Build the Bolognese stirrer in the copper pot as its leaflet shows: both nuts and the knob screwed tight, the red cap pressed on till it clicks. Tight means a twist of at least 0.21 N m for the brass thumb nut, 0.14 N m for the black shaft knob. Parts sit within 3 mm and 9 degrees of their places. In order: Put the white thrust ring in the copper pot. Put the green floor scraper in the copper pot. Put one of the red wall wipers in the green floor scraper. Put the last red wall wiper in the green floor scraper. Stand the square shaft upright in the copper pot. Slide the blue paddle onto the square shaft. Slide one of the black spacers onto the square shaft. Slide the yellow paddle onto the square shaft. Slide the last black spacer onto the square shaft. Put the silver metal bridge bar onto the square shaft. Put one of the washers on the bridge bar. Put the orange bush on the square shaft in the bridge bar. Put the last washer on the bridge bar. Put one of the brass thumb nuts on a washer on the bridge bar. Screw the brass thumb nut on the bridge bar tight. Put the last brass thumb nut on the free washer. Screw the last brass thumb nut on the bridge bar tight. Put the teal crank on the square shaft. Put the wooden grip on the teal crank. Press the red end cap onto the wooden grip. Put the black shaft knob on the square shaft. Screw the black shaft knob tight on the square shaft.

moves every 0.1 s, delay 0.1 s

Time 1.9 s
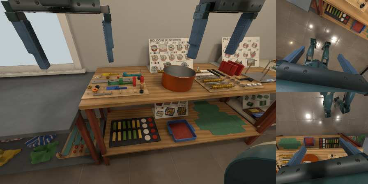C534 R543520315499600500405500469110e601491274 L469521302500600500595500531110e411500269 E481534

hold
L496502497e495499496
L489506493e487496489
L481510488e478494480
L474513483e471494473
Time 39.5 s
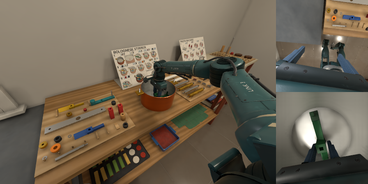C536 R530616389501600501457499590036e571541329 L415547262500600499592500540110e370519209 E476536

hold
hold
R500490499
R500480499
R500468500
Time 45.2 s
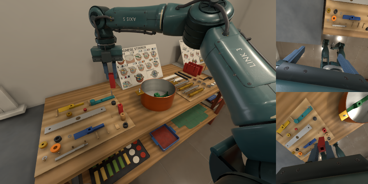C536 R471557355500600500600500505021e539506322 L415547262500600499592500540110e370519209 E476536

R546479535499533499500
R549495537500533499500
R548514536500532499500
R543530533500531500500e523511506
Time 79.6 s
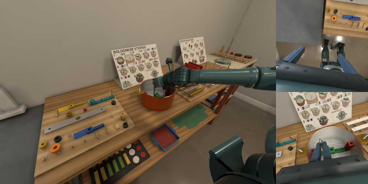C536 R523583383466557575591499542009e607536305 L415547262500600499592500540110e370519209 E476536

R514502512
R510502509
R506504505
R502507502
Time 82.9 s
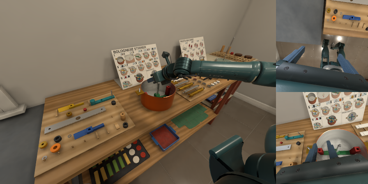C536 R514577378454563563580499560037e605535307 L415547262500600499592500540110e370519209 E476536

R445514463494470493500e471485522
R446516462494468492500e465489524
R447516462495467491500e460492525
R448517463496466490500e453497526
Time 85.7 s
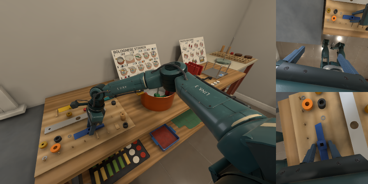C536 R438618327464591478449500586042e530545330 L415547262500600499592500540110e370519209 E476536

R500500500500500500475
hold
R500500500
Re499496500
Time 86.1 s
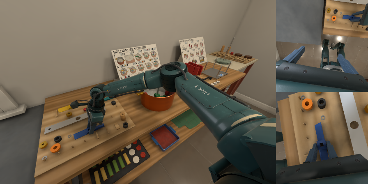C536 R438618327464591478449500586028e530545330 L415547262500600499592500540110e370519209 E476536

hold
hold
hold
hold
R503492502500501500500
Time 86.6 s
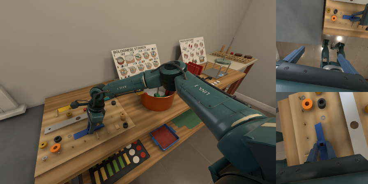C536 R438618327464591478449500586027e529544330 L415547262500600499592500540110e370519209 E476536

R508484505500503500500
R518479512500507500500
R528478518500512500500
R538475524500518500500
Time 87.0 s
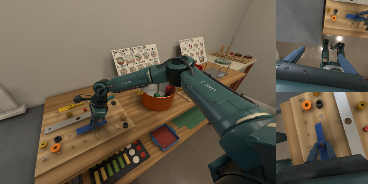C536 R444612330462591481455500589027e534540331 L415547262500600499592500540110e370519209 E476536

R544473527500522500500
R546473530500527500500
R548475532500530500500e546474492
R549475532500532500500e545474488
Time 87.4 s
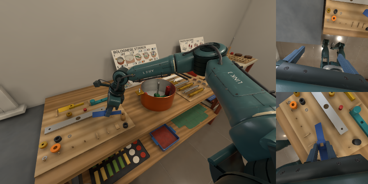C536 R462601342458590495488500599027e554531331 L415547262500600499592500540110e370519209 E476536

R549475532500533500500e543477485
R550476532500534499500
R551477532500534499500
R552478532500534500500
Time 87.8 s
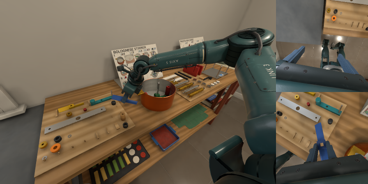C536 R483590355460590515536500593027e572521325 L415547262500600499592500540110e370519209 E476536

R552478532500533500500e532499485
R552479532500531499500e528502486
R551481531500528499500
R547484528500524499500
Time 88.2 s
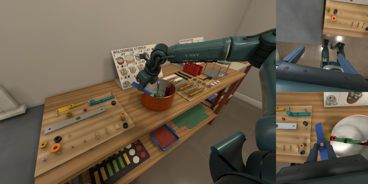C536 R505581369471590531574500567027e586520318 L415547262500600499592500540110e370519209 E476536

R541488525500519500500
R534492521500514500500e513509494
R528496517500510499500e510510496
R520501512500506499500
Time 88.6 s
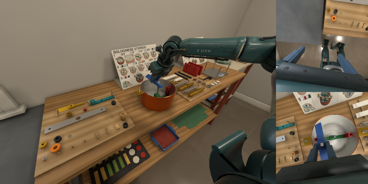C536 R522577378480591537589501546027e593522314 L415547262500600499592500540110e370519209 E476536

R513504507
R506504503
hold
hold
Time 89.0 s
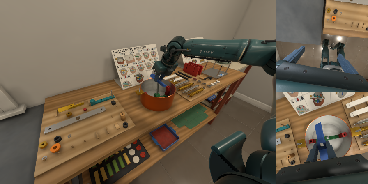C536 R527578381482591538590500543027e595524313 L415547262500600499592500540110e370519209 E476536

hold
R504501509500502500500
R507503517500504500500
R508505518500504500500
R507505515501504500500
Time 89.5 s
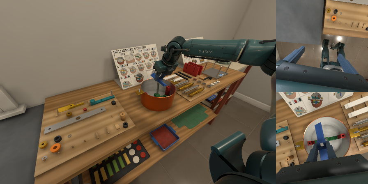C536 R528578385483591538591500541027e594524314 L415547262500600499592500540110e370519209 E476536

R504505509
R502508504
R500512501
R500514500
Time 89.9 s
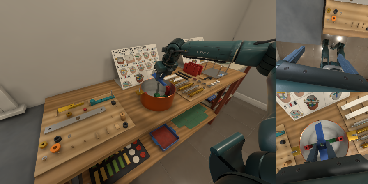C536 R530581389484590540593500537027e593525315 L415547262500600499592500540110e370519209 E476536

R500513500
R500510500
R500506499
hold
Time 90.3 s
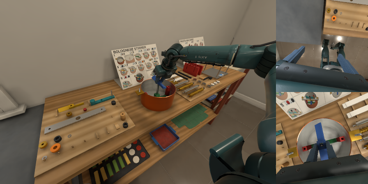C536 R530586389484590540593500537027e593527316 L415547262500600499592500540110e370519209 E476536

hold
hold
R501494500
R501484499
R496479492e502491496
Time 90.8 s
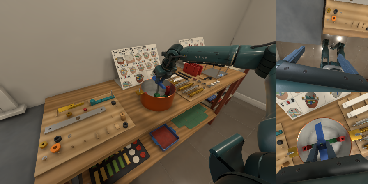C536 R530585389484590540593500537027e593527316 L415547262500600499592500540110e370519209 E476536

R492482483e503490495
R492489482
R494495485
R496499491
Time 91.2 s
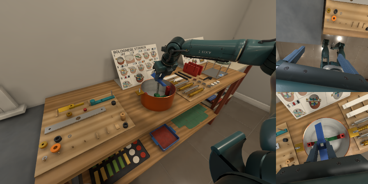C536 R528578384484590540593500537027e595524314 L415547262500600499592500540110e370519209 E476536

hold
hold
hold
hold
R503502508
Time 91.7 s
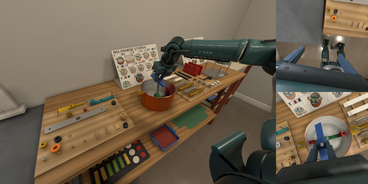C536 R527578381484590540593500537027e595524313 L415547262500600499592500540110e370519209 E476536

R506504516500501500500
R507505519
R506504516500501500500
R504505509500501500500
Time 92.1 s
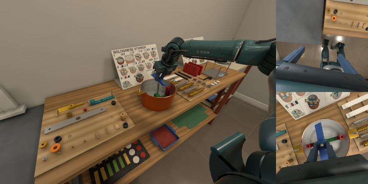C537 R529580387485591539593500537027e593524315 L415547262500600499592500540110e370519209 E476536

R502508503
R501512501
R500514500
R500513500
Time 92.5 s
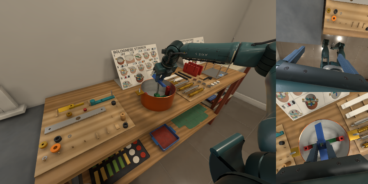C536 R530584389485591540593500536027e593526316 L415547262500600499592500540110e370519209 E476536

R500510500
R500505500
R501505499
hold
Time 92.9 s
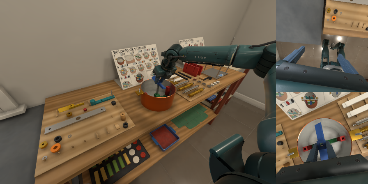C536 R529586389484590540593500536027e593527316 L415547262500600499592500540110e370519209 E476536

hold
R501494500
R500485498
R496479492
R494482484
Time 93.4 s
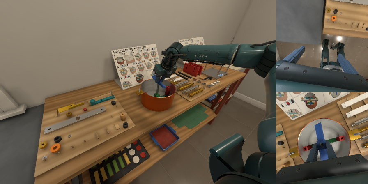C537 R530583389485591540593500536027e593526315 L415547262500600499592500540110e370519208 E476536

R494488482e505493494
R494495485
R496498491
hold
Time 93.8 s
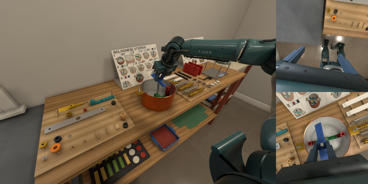C536 R527578382485590540593500536027e595524314 L415547262500600499592500540110e370519209 E476536

hold
hold
hold
R503503508500498500500
R506505515500496500500
